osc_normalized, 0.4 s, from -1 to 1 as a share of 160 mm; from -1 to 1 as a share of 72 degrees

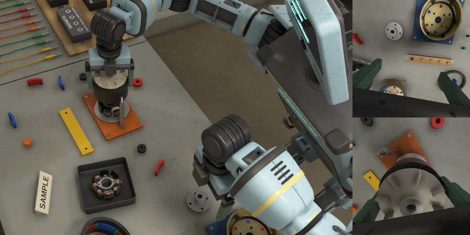R 564 -363 136, 0 -1 -100, -97 23 0, 106. L 487 112 216, 0 0 -100, 0 100 -1, 110. Base. Camera 810 479 1029, -32 -56 -76, -91 40 9

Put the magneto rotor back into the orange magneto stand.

[-0.002, -0.003, -0.104, 0.000, 0.000, 0.000, -0.65, 0.000, 0.000, 0.000, 0.000, 0.000, 0.000, -1.00, 0.000, 0.000, 0.000]
